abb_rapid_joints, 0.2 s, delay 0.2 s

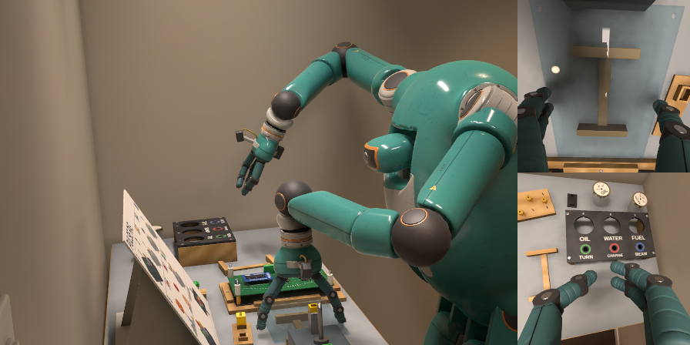R joints 66 104 -66 135 -118 66 -29, 406 -398 173, 47 -20 -86, -5 -98 20, 17, tips 0 -18 145, 12 17 147, -12 17 147. L joints 51 50 -49 114 -116 97 63, 392 180 26, 1 0 -100, 100 -2 1, 126, tips 0 76 145, 12 -77 145, -12 -77 145. Torso joints 480. Base. Camera 673 1689 600, -14 -97 -18, -99 16 -7
T_ROB_R: MoveAbsJ [66.3,103.6,-66.1,135.5,-118.3,66.2,-28.8], vmax, fine, tool0;
T_ROB_R: g_MoveTo 17.4;
T_ROB_R: Set_thumb [0.0,-17.7,145.2];
T_ROB_R: Set_index [11.5,16.9,146.7];
T_ROB_R: Set_middle [-11.5,16.8,146.5];
T_ROB_L: MoveAbsJ [50.8,49.6,-48.7,113.7,-116.2,97.2,63.0], vmax, fine, tool0;
T_ROB_L: g_MoveTo 126.1;
T_ROB_L: Set_thumb [0.0,76.0,144.6];
T_ROB_L: Set_index [11.5,-76.7,144.9];
T_ROB_L: Set_middle [-11.5,-76.6,145.2];
Set_torso [480.1];
Set_base [0.0,0.0,0.0];

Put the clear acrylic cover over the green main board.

T_ROB_R: Set_thumb [0.0,-17.8,145.2];
T_ROB_R: Set_middle [-11.5,16.5,146.6];
T_ROB_L: MoveAbsJ [52.8,50.3,-46.9,115.5,-113.2,99.9,64.4], vmax, fine, tool0;
T_ROB_L: g_MoveTo 121.1;
T_ROB_L: Set_thumb [0.0,64.2,148.5];
T_ROB_L: Set_index [11.5,-67.1,148.5];
T_ROB_L: Set_middle [-11.5,-68.3,148.0];
Set_base [0.1,0.0,0.0];
